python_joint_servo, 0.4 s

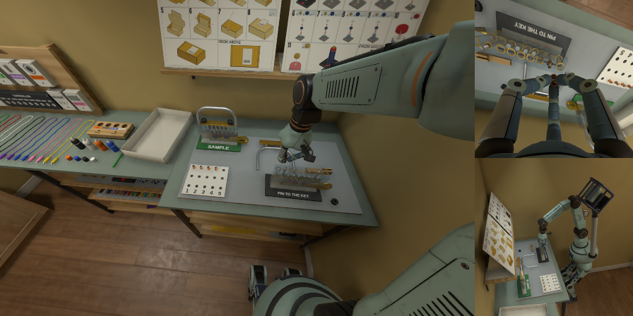R joints -11 5 110 -2 57 -65, 399 79 219, 1 1 -100, 23 97 1, 7, tips 0 -12 145, 10 6 145, -9 5 145. Torso joints 274. Base. Camera 46 217 665, 60 6 -80, 10 -100 0
arm.servo_j([-0.196, 0.086, 1.921, -0.026, 0.988, -1.133])
arm.gripper.move(0.007)
arm.move_thumb(0.000, -0.012, 0.145)
arm.move_index(0.010, 0.006, 0.145)
arm.move_middle(-0.009, 0.005, 0.145)
torso.move(0.274)
base.move(0.000, 0.000, 0.000)

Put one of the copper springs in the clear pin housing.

arm.servo_j([-0.120, 0.094, 2.000, -0.024, 0.900, -1.233])
arm.gripper.move(0.000)
arm.move_thumb(0.000, -0.003, 0.141)
arm.move_index(-0.003, -0.001, 0.137)
arm.move_middle(0.004, -0.002, 0.137)
